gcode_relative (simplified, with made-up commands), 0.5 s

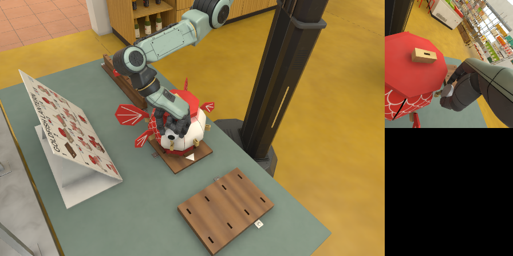R 443 475 950, 6 17 -98, -96 26 -1, 25, tips 19 25 149, 20 85 150, 8 54 75, -13 51 68. Base. Camera 489 1043 1584, -13 -67 -73, -99 12 6

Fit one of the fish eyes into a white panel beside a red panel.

G91 G1 X0.1 Y0.6 Z-2.0 A0.0 B0.0 C0.0 S10.0
